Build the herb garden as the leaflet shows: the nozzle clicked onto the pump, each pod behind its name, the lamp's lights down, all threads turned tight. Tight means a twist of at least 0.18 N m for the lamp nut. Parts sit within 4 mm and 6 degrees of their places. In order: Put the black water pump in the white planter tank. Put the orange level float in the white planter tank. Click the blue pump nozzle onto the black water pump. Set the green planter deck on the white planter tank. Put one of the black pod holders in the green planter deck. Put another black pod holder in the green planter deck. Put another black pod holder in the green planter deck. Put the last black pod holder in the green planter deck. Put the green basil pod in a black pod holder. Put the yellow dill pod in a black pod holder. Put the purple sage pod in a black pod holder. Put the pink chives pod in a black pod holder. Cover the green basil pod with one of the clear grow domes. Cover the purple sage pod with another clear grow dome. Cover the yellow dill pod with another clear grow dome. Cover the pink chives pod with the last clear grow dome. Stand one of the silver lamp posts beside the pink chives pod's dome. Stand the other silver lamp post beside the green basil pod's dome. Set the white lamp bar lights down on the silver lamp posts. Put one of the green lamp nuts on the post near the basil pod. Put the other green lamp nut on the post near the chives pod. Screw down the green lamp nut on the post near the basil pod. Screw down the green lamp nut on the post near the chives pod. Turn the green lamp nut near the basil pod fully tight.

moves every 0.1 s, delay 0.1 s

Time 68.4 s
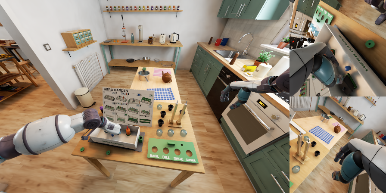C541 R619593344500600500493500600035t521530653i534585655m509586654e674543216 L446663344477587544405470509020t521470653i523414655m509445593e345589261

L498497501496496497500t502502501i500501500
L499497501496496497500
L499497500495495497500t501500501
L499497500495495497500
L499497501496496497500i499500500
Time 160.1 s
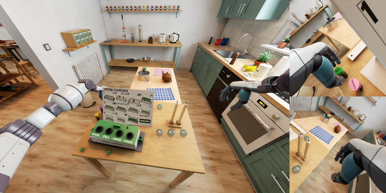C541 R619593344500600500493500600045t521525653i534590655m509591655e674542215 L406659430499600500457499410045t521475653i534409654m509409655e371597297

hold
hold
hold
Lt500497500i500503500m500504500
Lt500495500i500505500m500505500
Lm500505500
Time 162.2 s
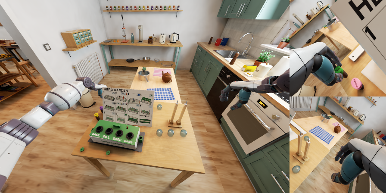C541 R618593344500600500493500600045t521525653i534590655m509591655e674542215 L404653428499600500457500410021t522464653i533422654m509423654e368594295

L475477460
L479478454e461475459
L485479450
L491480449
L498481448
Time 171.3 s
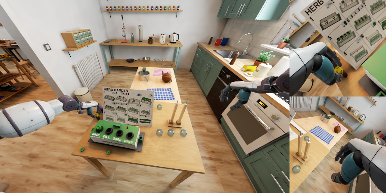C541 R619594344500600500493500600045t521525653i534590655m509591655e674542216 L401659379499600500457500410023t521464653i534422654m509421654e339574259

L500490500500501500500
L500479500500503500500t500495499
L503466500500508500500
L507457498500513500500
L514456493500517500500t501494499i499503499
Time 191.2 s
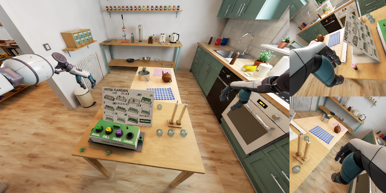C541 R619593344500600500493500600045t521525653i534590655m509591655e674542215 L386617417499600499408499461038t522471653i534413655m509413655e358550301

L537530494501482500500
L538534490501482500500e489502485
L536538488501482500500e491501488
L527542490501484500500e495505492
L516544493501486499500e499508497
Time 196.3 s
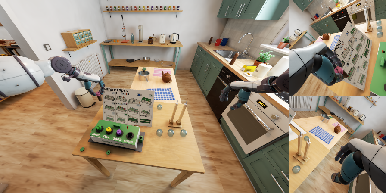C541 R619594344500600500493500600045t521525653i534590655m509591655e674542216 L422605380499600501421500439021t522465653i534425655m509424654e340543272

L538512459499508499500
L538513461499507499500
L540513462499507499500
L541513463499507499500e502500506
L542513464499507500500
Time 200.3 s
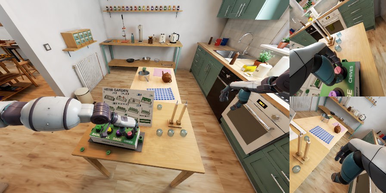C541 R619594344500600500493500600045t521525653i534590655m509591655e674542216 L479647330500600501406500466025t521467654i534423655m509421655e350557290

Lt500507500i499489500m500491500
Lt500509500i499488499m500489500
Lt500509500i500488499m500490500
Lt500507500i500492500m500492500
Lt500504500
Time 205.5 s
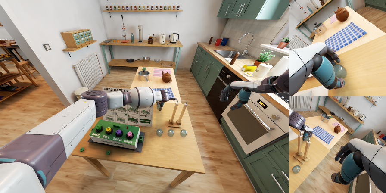C541 R619593344500600500493500600045t521525653i534590655m509591655e674542215 L539670413500600500508500400059t521482654i534402655m509402655e441586336

hold
Lt500495500i500504500m500504500
Lt500494500i500506500m500505500
Lt500494500i500506500m500505500
Lt500495500i500506500m500505500
Lt500496500i500506500m500505500
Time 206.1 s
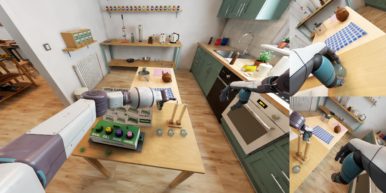C541 R619593344500600500493500600045t521525653i534590655m509591655e674542215 L539670413499600500508500400046t521475654i534409655m509408655e441586336

Lt500496500i500507500m500505500
Lt500500499i500502500m500505500
Lm500505500
Lt501497499i500504499m500500499
Lt501492499i500505499m500501499
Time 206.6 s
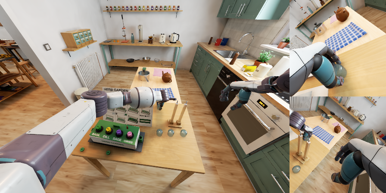C541 R619593344500600500493500600045t521525653i534590655m509591655e674542215 L539670413499600500508500400042t521475653i534413655m509414655e441586336

Lt501490499i499506499m500502499
hold
L500494500t500494499i499505499
L500484500m500502500
L500470500
L500458500e492478506
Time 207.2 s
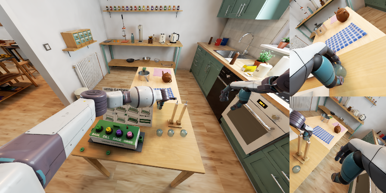C541 R618593344500600500493500600045t521525653i534590655m509591655e674542215 L539667413499600500508500400040t521474653i534414655m509413654e440584336

L500448500500501500500e491472508
L500444500500502500500t501493499e490470507
L500445499499503501500t501492499e490472506
L500443501499504501500t502491499i500506499m499503499e491471506
L500443500499504500500e492472505
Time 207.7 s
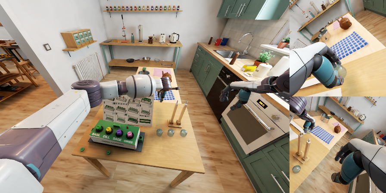C541 R619593344500600500493500600045t521525653i534590655m509591655e674542216 L539638413499600501505501400040t521474653i534414655m509413655e434568340

L499443500500504500500m500503499e492471504
L496443498500504500500t501492499i499506499e489471502
L489446494499504500500e483473501
L480451489499504500500e473476498
L469461482500505500500e462481493
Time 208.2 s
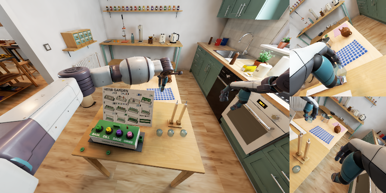C541 R618593344500600500493500600045t521525653i534590655m509591655e674542215 L536608411500600501498501400040t521474653i534414655m509414654e425554341

L460471477500505500500e453487488
L453481474499505500500e448492484
L451493472499505500500e446498481
L451499471499505500500e444500477
L451503471499505501500e447501474
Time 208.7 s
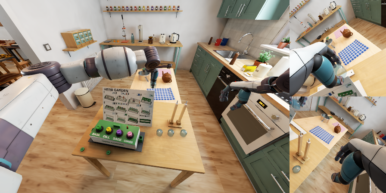C541 R619593344500600500493500600045t521525653i534590655m509591655e674542215 L514597398500600502488502401040t521474653i534414655m509414654e398550332

L451506471499505501500e448502471
L451509470499505500500e449503467
L451512470498505500500e449504464
L452511471499505500500e451502461
L453514471499505500500e453503458
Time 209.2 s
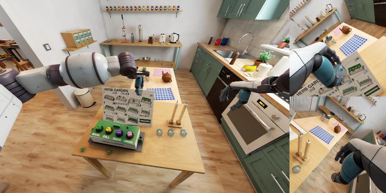C541 R619593344500600500493500600045t521525653i534590655m509591655e674542215 L490600384499600502480501402040t521474653i534414655m509414654e376551318

L453514470499505500500e455502455
L453514470499505500500e457500452
L453515470499505500500
L453515471499505500500
L454517471499504500500
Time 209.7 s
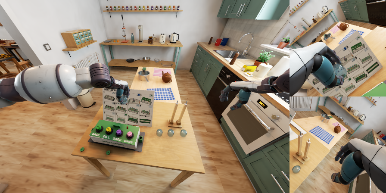C541 R619593344500600500493500600045t521525653i534590655m509591655e674542215 L463608367499600502470501405040t521474653i534414655m509414654e348552288

L455518472499504500500
L455518472499504500500
L455519472499504500500
L456522472500504500500
L458524472500504500500
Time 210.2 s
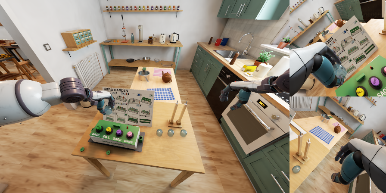C541 R619593344500600500493500600045t521525653i534590655m509591655e674542215 L438618351499600501462501407040t521474653i534414655m509414654e334548257

L463527475499503500500
L470532481499502500500
L480533488499502500500
L491528495
L499519499500501500500
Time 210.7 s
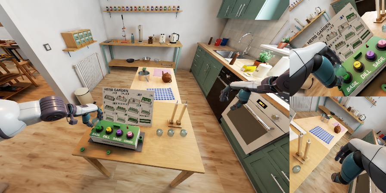C541 R619593344500600500493500600045t521525653i534590655m509591655e674542216 L423632341499600501458500409040t521474653i534414655m509414654e331545243

hold
L500501500
hold
hold
L500506502
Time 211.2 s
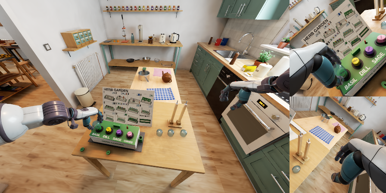C541 R619593344500600500493500600045t521525653i534590655m509591655e674542216 L422636341499600501457500410040t521474653i534414655m509414654e331545243

L501511503
L501515502
L500516501
L500516500
L500514500
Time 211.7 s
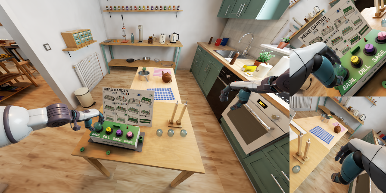C541 R619593344500600500493500600045t521525653i534590655m509591655e674542215 L423643342499600501457500410040t521474653i534414655m509414654e332548246

L500508500
L500503500
hold
hold
Lt501494499i499505499m500502499
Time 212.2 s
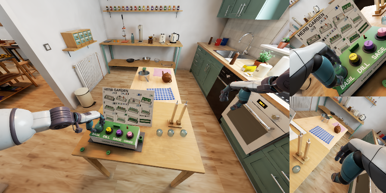C541 R619593344500600500493500600045t521525653i534590655m509591655e674542216 L423646342499600501457500410040t521474653i534414655m509414654e332548247

Lt500498500i500502500m500501500
Lt500501500i500499500m500499500
hold
L500499500t500501500i500499500m500499500
Li500499500m500499500
Lt500503500i500497500m500497500
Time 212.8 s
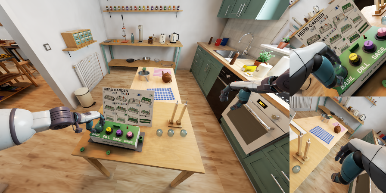C541 R619593344500600500493500600045t521525653i534590655m509591655e674542216 L423646342499600501457500410043t521476653i534412655m509412654e332548247

Lt500506500i500492500m500493500
Lt501505500i499493499
Lt501502500m500496500
Lt500499500
hold
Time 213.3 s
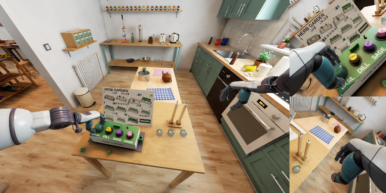C541 R619593344500600500493500600045t521525653i534590655m509591655e674542216 L423646342499600501457500410055t521480653i533404654m509405655e332548247

Lt500499500
hold
L500498500
L500490500
L500482500
L502478500
L507480499
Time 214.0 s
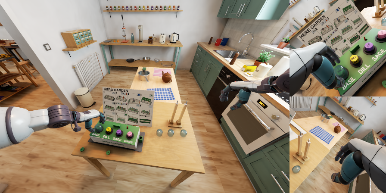C541 R619593344500600500493500600045t521525653i534590655m509591655e674542215 L423642342499600501457500410055t521480653i533404654m509405655e332547246

L519486497
L533492495499501500500
L545497493499502500500
L552499493500502500500e511515540
L556500493500502500500e515514548
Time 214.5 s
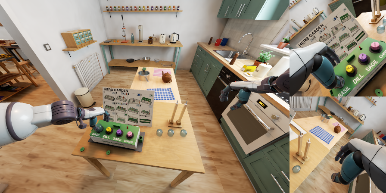C541 R619593344500600500493500600045t521525653i534590655m509591655e674542216 L436635340499600500456500410055t521480653i533404654m509405655e333550253

L556499494500503500500e519517550
L556501494500503500500e523520551
L555503495500503500500e527521552
L556503496500503500500e532521554
L556504497500503500500
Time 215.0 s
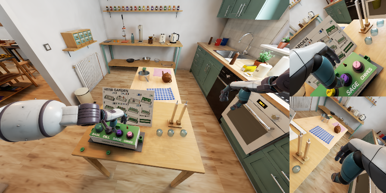C541 R619593344500600500493500600045t521525653i534590655m509591655e674542216 L468636336499600500451500413055t521480653i533404654m509405655e348562285

L556503498501503500500
L556504498500504500500e542521547
L556505498500504499500e545519545
L555505499500503499500e548518542
L555506500500503500500e550519538
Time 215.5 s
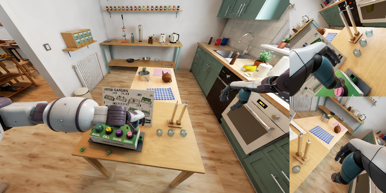C541 R619593344500600500493500600045t521525653i534590655m509591655e674542215 L495638335499600500447500415055t521480653i533404654m509405655e366571306

L555505502501504500500e552517535
L556507502501504500500e553516531
L555508502500503499500e553516527
L555506504500503499500e553512524
L554509504500503500500e553513520
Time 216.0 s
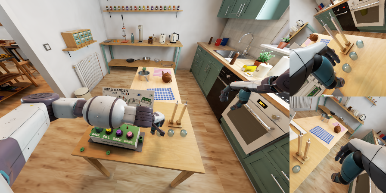C541 R619593344500600500493500600045t521525653i534590655m509591655e674542216 L528642336499600500441500419055t521480653i533404654m509405655e400581327

L555509506501503499500e553512517
L555510507501503499500e552510514
L554512508e551510511
L553511510501502499500e550509508
L551513511501502499500e548510505
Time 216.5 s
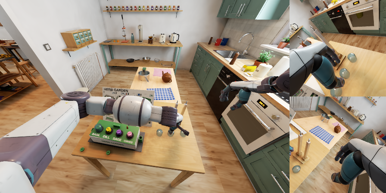C541 R619593344500600500493500600045t521525653i534590655m509591655e674542216 L558647340499600500438499422055t521480653i533404654m509405655e429586334

L548516512501502499500e544510503
L537516511
L524517509
L511518505
L502518502
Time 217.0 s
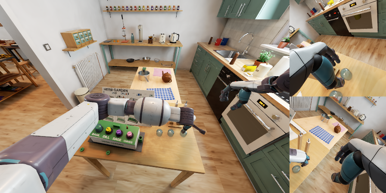C541 R618593344500600500493500600045t521525653i534590655m509591655e674542215 L577655345499600501436500423055t521480653i533404654m509405655e445591334

L499511500
L499504500
hold
hold
L500507500t500502500i500499500m500498500
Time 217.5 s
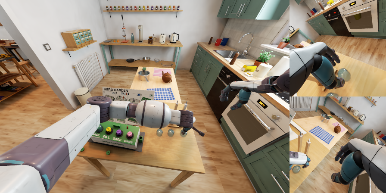C541 R619593344500600500493500600045t521525653i534590655m509591655e674542215 L578659345500600501436501423055t521480653i533404654m509405655e445593333

L499514500t500503500i500497500m500497500e501504498
L499518499499500500500
L500517500
L500517499
L500514500
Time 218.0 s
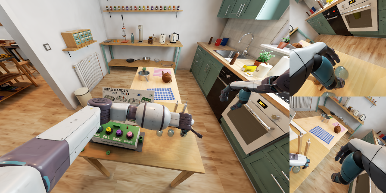C541 R619593344500600500493500600045t521525653i534590655m509591655e674542215 L578667345500600500436500423060t521482653i534402654m509402655e446597331

L500508500
hold
hold
Lt500497500i500502500m500502500
Lt500494500i500505500m500505500
Lm500505500
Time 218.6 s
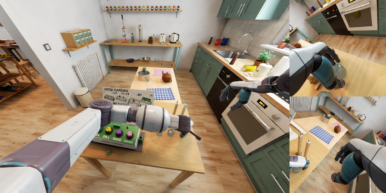C541 R619593344500600500493500600045t521525653i534590655m509591655e674542215 L578670345500600500436500423059t521482653i533402654m509402655e446598331

Lt500495500i500505500m500505500
Lt500496500i500504500m500505500
Lt500496500i500504500m500505500
Lt500496500i500504500m500505500
Lt500501500i500504500m500502500
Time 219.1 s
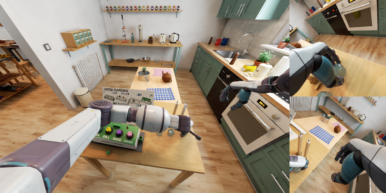C541 R619593344500600500493500600045t521525653i534590655m509591655e674542215 L578670345500600500436500423043t521474653i533410654m509411655e446598331

Lt500501500i500504500m500500499
Lt500497499i500499500m500502499
Lt501491499i500500499m500503499
Lt501490499i500501500m500504500
L500499500t500492499i500503500
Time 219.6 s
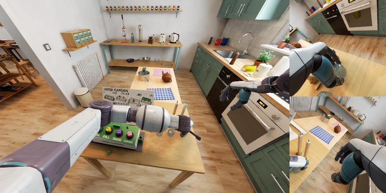C541 R619593344500600500493500600045t521525653i534590655m509591655e674542215 L578670345500600500436500423041t522473653i534411654m509412654e446598331

L499490500t500494499m500505499
L497480500e496487506
L486471501e485481508
L472467500e472480507
L459470500e459482504
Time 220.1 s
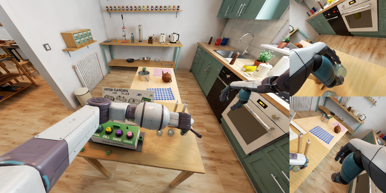C541 R618593344500600500493500600045t521525653i534590655m509591655e674542215 L575662345500600501436500423041t522473653i534412655m509412655e443593333

L452474499e453483500
L449478499499502500500e449483497
L448481498499503501500e447481494
L448483498500504501500e446481490
L447483498500504501500e445480487
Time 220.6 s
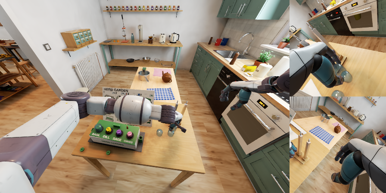C541 R619593344500600500493500600045t521525653i534590655m509591655e674542215 L548648344500600501434501425041t522473653i534412655m509412655e412582331

L446485496499504501500e445480483
L446486496499505500500e445479480
L447485497499505500500e445477477
L446487496499505501500e446477473
L446486495500505501500e448476469
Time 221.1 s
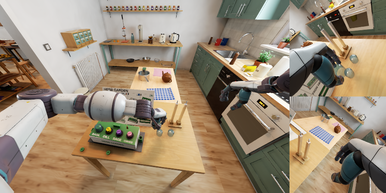C541 R619593344500600500493500600045t521525653i534590655m509591655e674542215 L523640342500600501428501431041t522473653i534412655m509412655e388573322

L446487495499505500500e449476465
L446489494499505500500e451477461
L446488495499505500500
L446488494500505501500
L446490493499505501500
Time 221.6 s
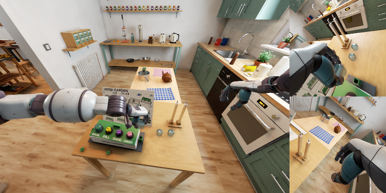C541 R619593344500600500493500600045t521525653i534590655m509591655e674542215 L491633339500600501421501438041t522473653i534412655m509412655e356559298

L447492492499504500500
L447495493499503500500
L453502493
L462508494
L478515496e491496481
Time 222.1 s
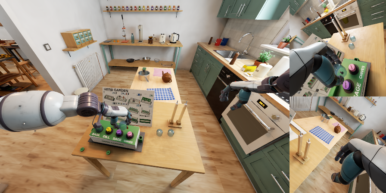C541 R619593344500600500493500600045t521525653i534590655m509591655e674542216 L466630336500600501418501443041t522473653i534412655m509412655e342553276

L492517499e498499496
L499512501
hold
hold
hold
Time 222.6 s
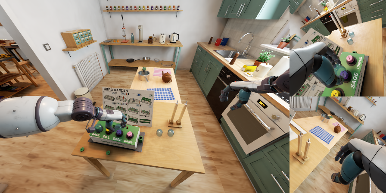C541 R618593344500600500493500600045t521525653i534590655m509591655e674542215 L460636334499600500418500443041t522473653i534412655m509412655e339553271

L499505498
L498511498
L498515498
L499516500
L500516500
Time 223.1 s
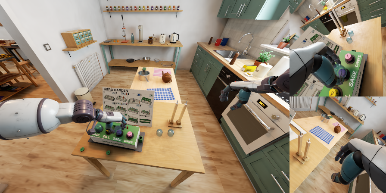C541 R619593344500600500493500600045t521525653i534590655m509591655e674542216 L459640334499600500418500443041t522473653i534412655m509412655e340554271

L500515500
L500509500
hold
hold
R494503497t500499500i500502500m500501500 Lt501495500i499502500m500504499
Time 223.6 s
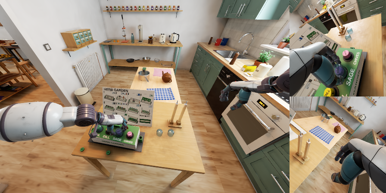C541 R619593344500600500493500600045t521525653i534590655m509591655e674542215 L460646334499600500418500443041t522473653i534412655m509413655e340556272

R485506493500499500500t500496500i500505500m500505500 Lt500498500i500501500m500501500
R473515490500498500500t500493500i500507500m500507500 Lt500500499i500499500m500499500
R464524489500497500500 L500498500t500500499
R458531490500495500500 L500491500t500501500i500499500m500499500
R456531493500494500500 L500482500i500499500m500499500
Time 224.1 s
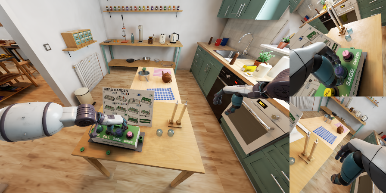C541 R608599340500600500490500600057t521519653i534597655m509597655e674543217 L460646334499600500418500443043t522474653i534411655m510411655e340556272

R454531495500493500500 L498472501t500503500i500497500m500497500
R453532496500493500500 L495464503500499500500t500504500i500495500m500495500
R453532498500493500500e494506536 L487462509500495500500t500503500
R453531500500493501500 L477464516500490500500
R452529502500493501500 L471466522500487500500
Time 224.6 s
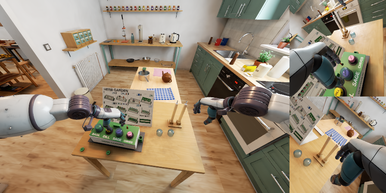C541 R581618337500600500477500597059t521518653i534598655m509598655e671548236 L455629336499600501421500439052t521478653i534406655m510406655e337550265

R452531503500494500500 L469469526500486500500
R453530505500494500500 L469470528500484500500
R454530506500495500500e482517545 L470470528500483500500
R454530506501496500500e479519545 L471470528500483500500
R453531507501497501500e475523545 L471470529500484500500
